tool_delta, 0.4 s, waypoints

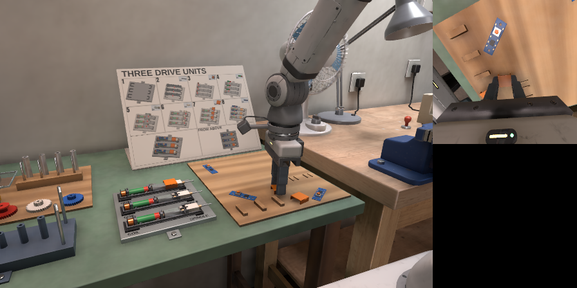R 145 311 592, 0 100 0, -11 0 99, 27. Camera 1172, 0 33 94, 100 0 0

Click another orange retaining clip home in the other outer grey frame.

R506498473501499499473
